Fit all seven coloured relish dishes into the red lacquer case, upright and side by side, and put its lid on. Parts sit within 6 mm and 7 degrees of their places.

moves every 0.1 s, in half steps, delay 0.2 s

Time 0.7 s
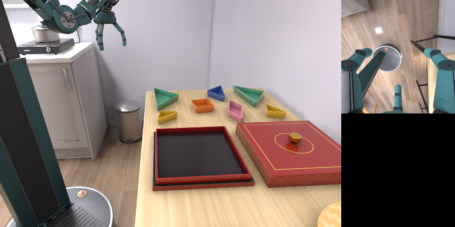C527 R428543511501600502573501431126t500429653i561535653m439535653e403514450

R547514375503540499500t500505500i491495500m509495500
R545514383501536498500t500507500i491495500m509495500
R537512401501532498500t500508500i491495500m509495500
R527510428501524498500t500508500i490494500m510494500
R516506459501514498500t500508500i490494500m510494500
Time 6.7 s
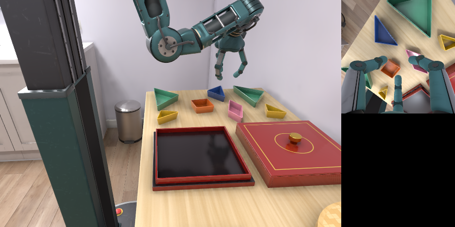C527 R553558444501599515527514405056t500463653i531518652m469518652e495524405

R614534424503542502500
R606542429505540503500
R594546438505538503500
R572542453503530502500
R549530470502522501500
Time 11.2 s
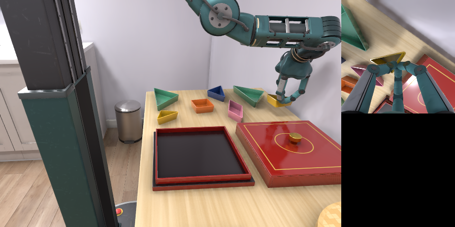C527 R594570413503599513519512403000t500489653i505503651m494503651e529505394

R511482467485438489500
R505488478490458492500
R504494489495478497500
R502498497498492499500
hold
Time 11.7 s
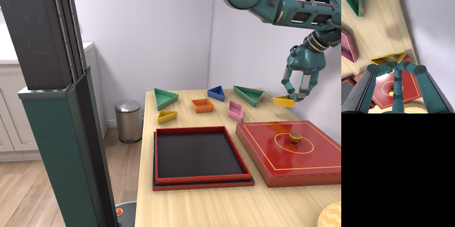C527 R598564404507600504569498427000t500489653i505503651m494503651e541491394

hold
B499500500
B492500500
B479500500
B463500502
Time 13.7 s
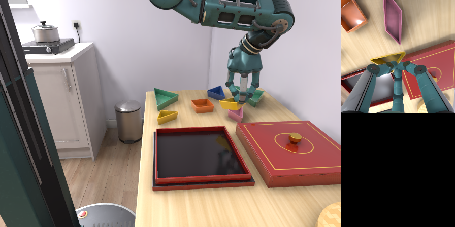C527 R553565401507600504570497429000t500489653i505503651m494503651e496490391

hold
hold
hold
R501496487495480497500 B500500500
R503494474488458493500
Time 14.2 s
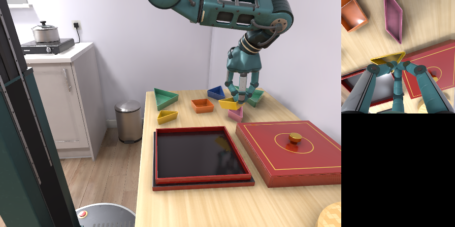C527 R553564401507600504570497428000t500489653i505503651m494503651e496490391

R508494461482436492500
R508498452476422494500
R505500446477412496500
R499504444478410502500
R493504443480408507500
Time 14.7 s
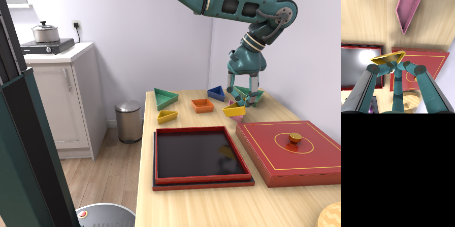C527 R554564392513599495595486471000t500489653i505503651m494503651e500485392

R485504444482408513500
R477506446481410517500
R474504449481410517500
R468504450482410520500
R462504449482408520500
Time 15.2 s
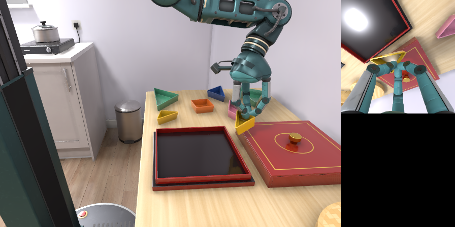C527 R551565377510599490586496551000t500489653i505503651m494503651e497489394

R457502451484408516500
R449502451487408516500
R447502452488410514500
R448504453489408512500
R450510454491408509500
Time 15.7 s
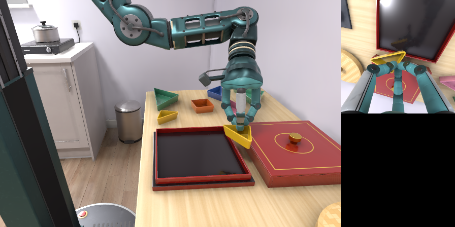C527 R540566364506599484521514597000t500489653i505503651m494503651e477510394

R449516456492408507500
R451522461494414506500
R457526467495422504500
R470522476496442503500
R481516485496462500500
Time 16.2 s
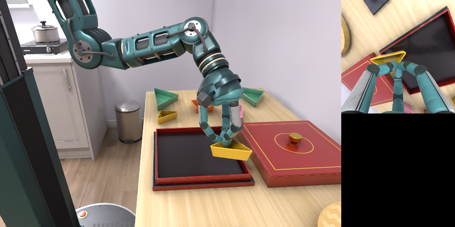C527 R527570353512598485445519581000t500489653i505503651m494503651e449524391

hold
R498504499
R500500500500500500500
hold
hold
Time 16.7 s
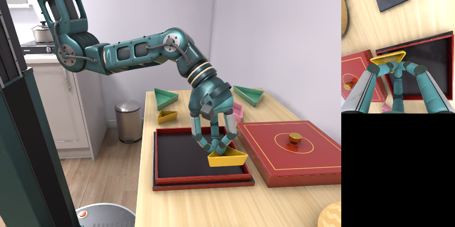C527 R524573350515598486428520566000t500489653i505503651m494503651e440526391

hold
R503508499503500499500
R504518500504500500500
R504526500504500500500
R502528501
R500528500
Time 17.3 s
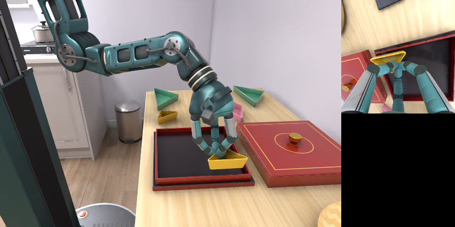C527 R525575350515598488428519566000t500489653i505503651m494503651e441526391

R498524499
R500518500
R500510500
hold
R500502500
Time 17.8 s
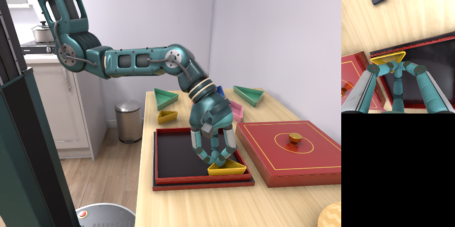C527 R525581350515598489428518566000t500489653i505503651m494503651e441526391

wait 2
Rt500510495i489494493m511494493
Rt500499500i499500500m501500500
Ri501500500m499500500
Rt500499500i501501500m499501500
Rt500499499i502501499m498501499
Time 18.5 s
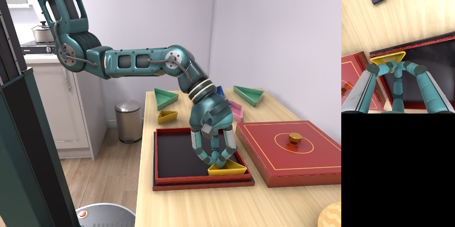C527 R525581350515598489428519566002t500487653i507504652m493504652e441526391

R500502500t500498499i502501499
Rt500496499i505503500m495503500
Rt500496500i505503501m495503501
Rt500499500i505503501
hold
R500492500m498501501
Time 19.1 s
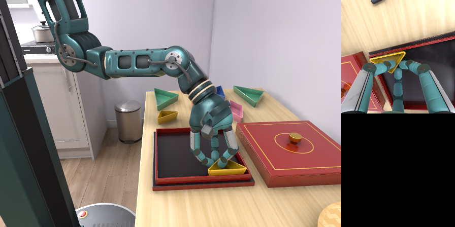C527 R525582350515598489428518566012t500483652i511506652m489507651e441526391

R500478500
R500470500
R500472500
R500482500
hold
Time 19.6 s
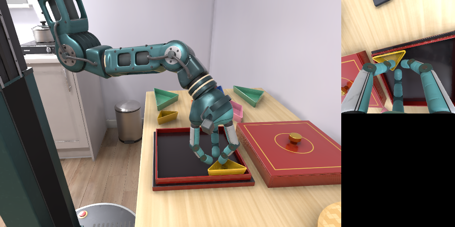C527 R525578350515598489428519566016t500484652i514508652m486508653e441526391

hold
hold
R494486515499496502500t500494500i505503500m495503500
R488470534496488503500t500489500i510506500m490506500
R476466564494476503500t500489500
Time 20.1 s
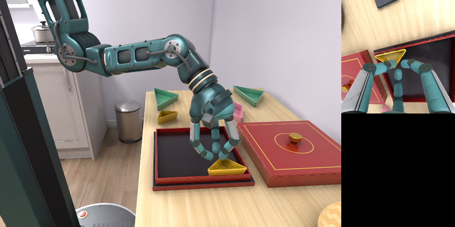C527 R525576350515598489428518566016t500484652i514508652m486508653e441526391

R465472588492468507500
R458478605491462509500
R456484613491458509500
R455490617492456510500
R455494617492456510500
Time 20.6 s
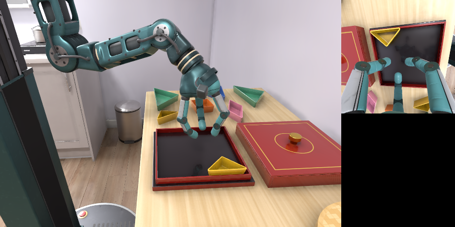C527 R518569368513598486414519548039t500472652i524514652m476514653e431527395

R454496616491454511500
R454500616493454512500
R455506617493452512500
R457512614493452512500
R460524604491452511500
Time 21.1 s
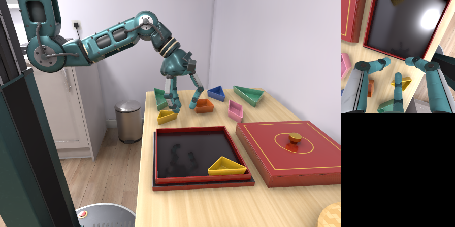C527 R505567401511598482401512505039t500471652i524514652m476514653e419527394

R466534591492456510500
R476536567493464508500
R486528545496476507500
R495516522498488503500
R498506508
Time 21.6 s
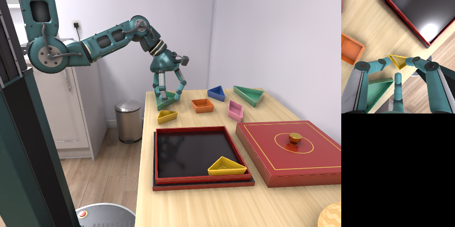C527 R497573422511597478405504469039t500471652i524514652m476514653e420527392

hold
R500500500502500501500
hold
hold
R498512499t500503500i498499500m503498500
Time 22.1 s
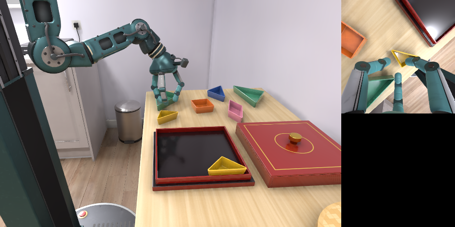C527 R496575425510597478407502464039t500471652i524514652m476514653e421527392

R497524498t500505500i496498500m505497500
R497534498500498500500t500505500
R497538501t500505500i496498500m505497500
R497536501t500505500i496498500m505497500
R498530499t500505500i496498500m505497500
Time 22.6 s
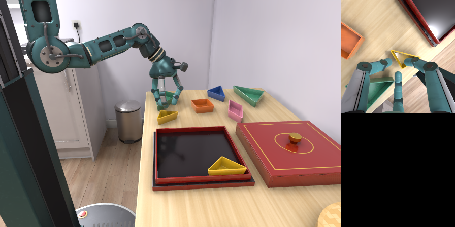C527 R495579425510597478407502464031t500476652i521512652m480512653e420527392

R500522500t500505500i496498500m505497500
R500514500t500505500i496498500m505497500
R500506500t500505500i496498500m505497500
Rt500505500i496498500m505497499
Rt500505500i496498500m505497499
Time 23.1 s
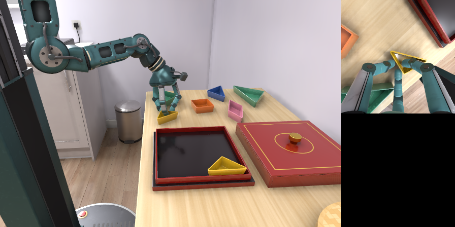C527 R495586425510597478407502463016t500484652i515509652m487507653e420527392

Rt500505500i496498500m505497500
Rt500505500i496498500
Rt500505500i499500500m504497500
Rt500501500i498499499m503499499
Rt500507496i490494494m511494493
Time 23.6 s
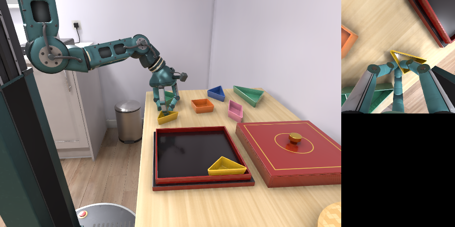C527 R495586425510597478407502463004t500491653i512507653m492504653e420527392

Rt500513491i481489488m519489486
Rt500517489i477487484m523487482
hold
R500496500
R500488500
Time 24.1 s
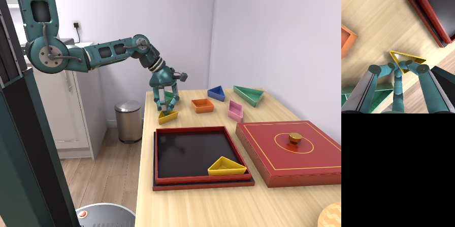C527 R495586425510597478407502463000t500493651i510506652m494503652e420527392

R500468500
R502448497500504500500
R507440479500522500500
R514440458498542499500
R522446437498562499500
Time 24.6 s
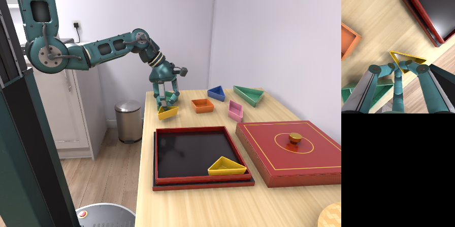C527 R495580424510597478407502464000t500493651i510506652m495503652e419527392

R526452421498576499500
R529464411500584500500
R531474407500588500500
R529484406499588502500
R528492404497588501500
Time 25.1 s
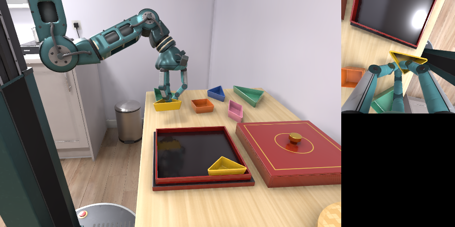C527 R500567408498597476402502519000t500493651i510506652m495503652e426527396

R528498404497588501500
R528502404500588500500
R528508405500588500500
R524514408499586502500
R520522415497584501500
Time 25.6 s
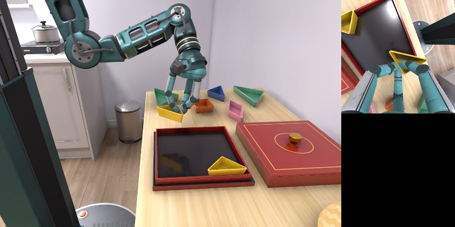C527 R507565384481597486444501583000t500493651i510505652m495503652e444525398

R517528429497576501500
R510528449497558501500
R505522466498540499500
R503512483498520499500
R500504496
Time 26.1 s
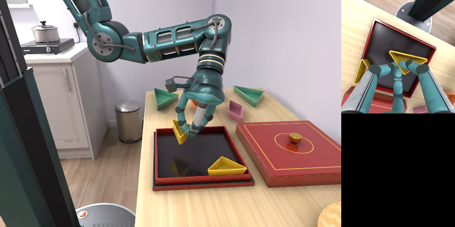C527 R511571364476597501510501599000t500493651i510505652m495503652e462519391

R502500501500500500500
hold
hold
hold
R501508503500502500500
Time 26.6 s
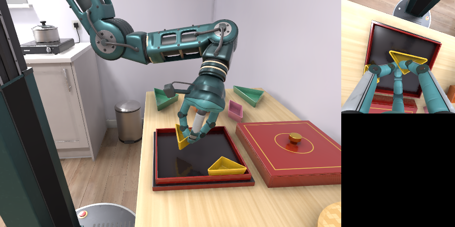C527 R512573362476597503519502598000t500493651i510505652m495503652e464518389

R503518504500504500500
R503528504500504500500
R502534501
R500534500
R500528500
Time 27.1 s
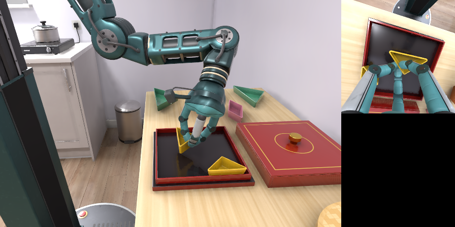C527 R512577363476597503521502598000t500493651i510505652m495503652e465518389

R500518500
R500512500498500499500
hold
hold
hold
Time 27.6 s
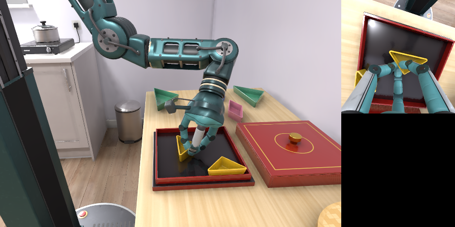C527 R512583363476597503521502598000t500493651i510505652m495503652e465517389

Rt500514491i481489486m519489485
Rt500505496i490494493m509495492
R500502500t500494500i501500499m496502499
Rt500491501i504503501m492505501
Ri505503501m491505501
Rt500494501m492505501
Rt500498501i502501501m497502501
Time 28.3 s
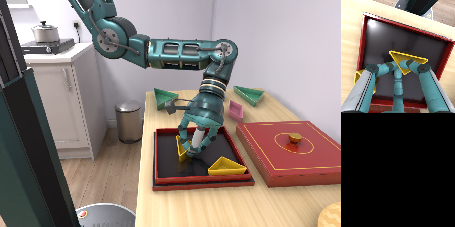C527 R512583363476597503521503598006t500489651i511507651m492505651e465517389

hold
R500492500i499500500m501499500
R500478500
R500470500
R499472502
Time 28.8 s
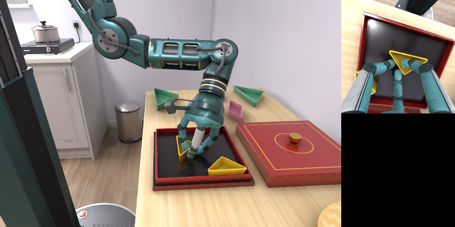C527 R512583363476597503521503598018t500483653i515509653m485509653e465517389

R497482501
hold
R500498500
hold
hold
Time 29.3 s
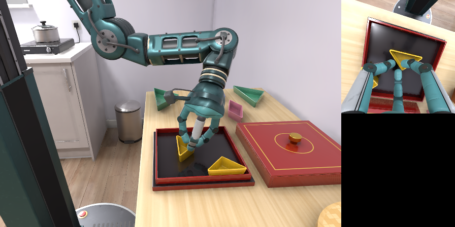C527 R512577363477597503521503598017t500483653i514508653m486508652e464518390

R506484515501494498500t500495500i505503500m496503500
R512468536503486495500t500489500i509505500m491505500
R520460566504474489500i510506500m490506500
R528464593504466484500m493504500
R534472611504460484500i503502500
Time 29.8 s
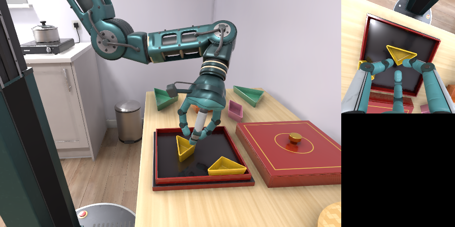C527 R515572370480598502512500599033t500474653i521512652m479512652e463519393

R537480619504456484500
R537486619504454484500
R536490621503454483500
R536492621502454485500
R538494622502456485500
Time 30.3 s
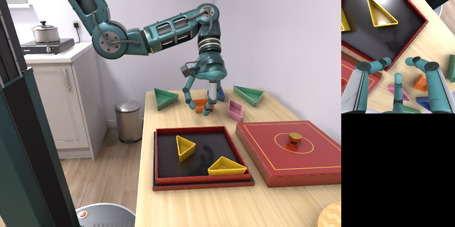C527 R523567397493600500477499597039t500472653i524514652m476514652e459520401

R538496622502456485500
R538498622502454485500
R536502621499454486500
R534504620499454486500
R536510621497452485500
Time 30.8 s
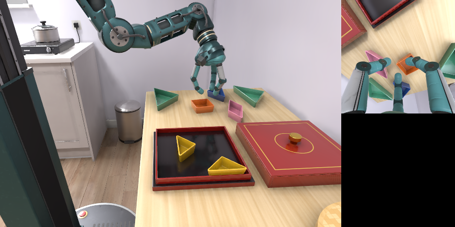C527 R533566428506600499440504580039t500472653i524514652m476514652e460518412

R535516618495452484500
R531522609495452484500
R527528595496456486500
R519528568497466489500
R512522544498476492500
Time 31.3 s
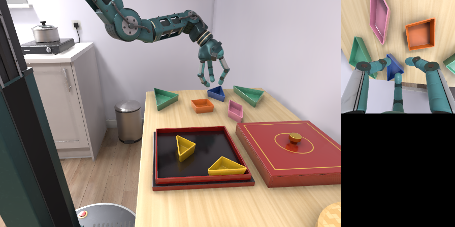C527 R543571461520598501412518544039t500472653i524514652m476514652e464512427

R507514520500486496500
hold
R501500498
hold
hold
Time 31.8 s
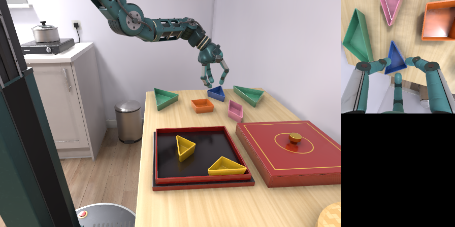C527 R545574467524597502408521533039t500472653i524514652m475514652e465510430

hold
R500510500t500506499i496498500m504498500
R500522500500502500500
R500532500t500506500i496498500m504498500
R502536501501502498500t500505500i496497500m504498500
R500536500t500504500i496498500m504498500
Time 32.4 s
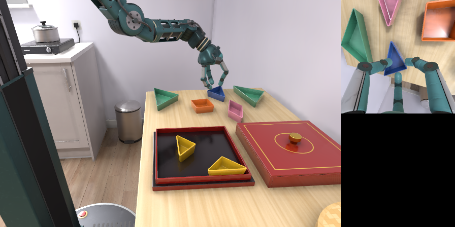C527 R545576467524597502408521534033t500477652i522513652m478513652e466510430

R500530500t500505500i496497500m504498500
R499520502t500505500i496497500m504498500
R500512500t500505500i496497500m504498500
R500506500t500505500i495497500m504498500
Rt500505500i495497500m504498500
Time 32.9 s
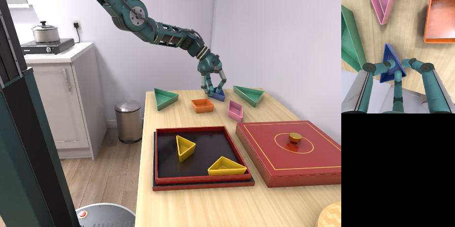C527 R545584467524597502409522535020t500484652i516509653m483510652e468507432

R500500500t500505500i495497500m504498500
Rt500505500i495497500m504497500
Rt500505500i499500500m504497500
Rt500500499i500500499m505497500
Rm505497500
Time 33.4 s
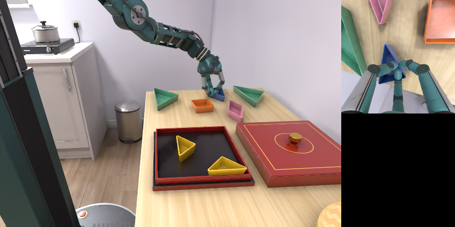C527 R545585467524597502409522535007t500491653i511506653m489507653e469507432

Rt500499499m505497500
Rt500506498i493496497m505497497
Rt500514493i483490490m515492489
Rt500521488i475485482m523487480
R500496500t500516491i480488487m519489486
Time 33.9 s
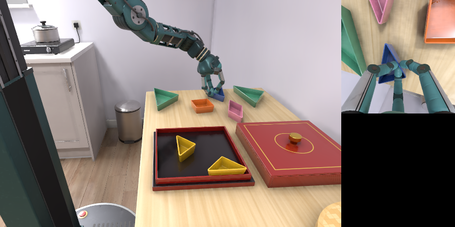C527 R545585467524597502409522535003t500491652i511506653m493504653e468507432

R502488501t500514492i481489488m517490487
R500468500500502500500
R502450497502506501500
R506446490509524500500
R513450480518546501500t500516490i479488485m519489485
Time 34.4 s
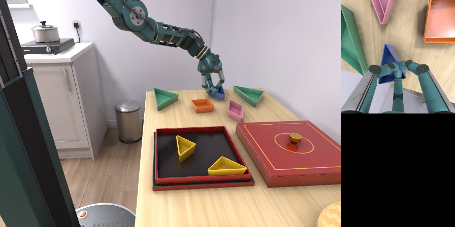C527 R545582467524597502409522535000t500494652i510506652m494503652e468508432

R518454471525568500500t500518489i476486483m522487483
R522454464530582499500t500520487i474485480m524486480
R522458460533588498500
R523464455533590498500
R522466453533590498500i475485481
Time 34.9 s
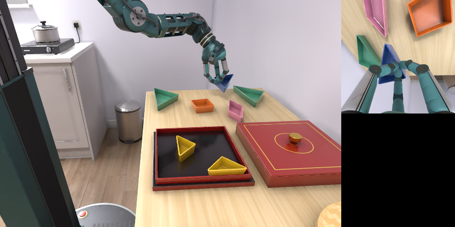C527 R549569462527596508434512575000t500494651i509505652m494503652e470507430

R521472450532588495500
R521478445533588493500
R519484442535588494500
R516490438536588493500
R514494437536588493500
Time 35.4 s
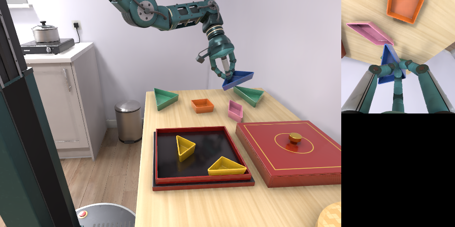C527 R554561449538592511508485599000t500494651i509505652m494503652e477503427

R509498434537586491500
R506500432537586491500
R500502429537586491500
R495500426538586494500
R488500422536586493500
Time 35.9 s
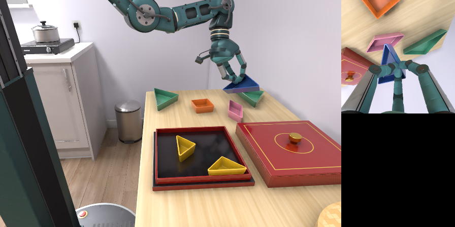C527 R558560433552586505570455555000t500494651i509505652m494503652e479506416

R482498421535586494500
R473498421536586497500
R468496418537584500500
R460498416535584503500
R455496413534584505500
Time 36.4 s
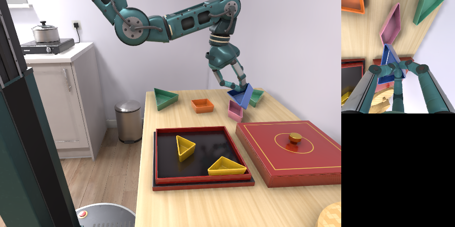C527 R554560413554583490580445476000t500494651i509505652m494503652e473513404

R447494411535582508500
R442494411535578511500
R436496409536576513500
R434496408535574515500
R430500408535572515500
